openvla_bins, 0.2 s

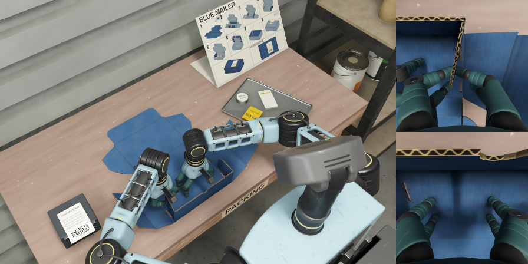R -9 172 1376, 0 63 78, -78 48 -39, 91, tips 18 -55 131, 19 53 131, -19 54 131, -19 -53 131. L -122 223 1307, 0 63 77, -78 48 -39, 0, tips 19 -6 122, 19 -19 123, -19 -24 132, -19 23 131. Base. Camera 1193, 0 -63 -78

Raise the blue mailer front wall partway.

128 128 128 128 128 128 214 128 130 128 128 128 128 128 128 128 128 128 128 128 128 128 128 128 128 0 128 138 137 128 117 133 128 128 128 128 129 128 128 128 128
